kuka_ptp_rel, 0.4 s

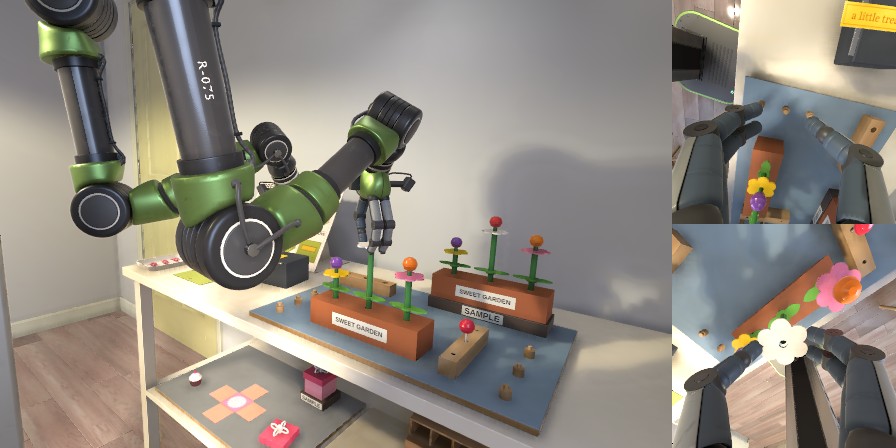R joints 2 4 122 -142 105 -50, 472 -167 962, 0 0 -100, -41 -91 0, 46, tips 0 -32 145, 12 32 147, -12 31 147. L joints -30 0 120 150 92 36, 448 80 925, -2 8 -100, 96 27 0, 47, tips 0 33 145, 12 -31 147, -12 -32 147. Torso joints 644. Camera -75 -640 1114, 68 71 -16, 72 -69 3

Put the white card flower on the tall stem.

R: PTP_REL {A1 0.01, A2 -0.27, A3 -0.44, A4 -0.11, A5 -0.56, A6 -0.46}
R: GRIP(31.9)
L: GRIP(47.3)
